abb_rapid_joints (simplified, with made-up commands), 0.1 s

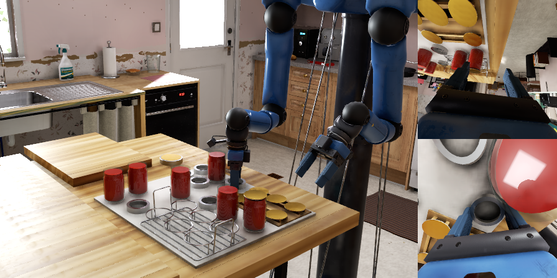R joints -20 -3 110 0 -107 -111, 389 -101 24, 0 0 -100, -75 -66 1, 69. L joints 12 -24 140 16 -76 -21, 412 226 152, 67 -13 -73, 19 98 0, 76. Torso joints 835. Base. Camera 1476 1027 669, -62 -72 -30, -76 65 1
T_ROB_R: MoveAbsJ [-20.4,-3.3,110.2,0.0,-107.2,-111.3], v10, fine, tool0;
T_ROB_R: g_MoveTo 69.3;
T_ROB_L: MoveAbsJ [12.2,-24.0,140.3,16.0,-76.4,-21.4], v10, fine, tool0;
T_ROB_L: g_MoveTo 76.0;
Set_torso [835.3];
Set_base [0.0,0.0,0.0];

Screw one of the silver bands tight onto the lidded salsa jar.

T_ROB_R: MoveAbsJ [-20.4,-3.2,110.7,0.0,-107.7,-111.3], v20, fine, tool0;
T_ROB_R: g_MoveTo 63.3;
Set_base [0.1,0.2,0.0];
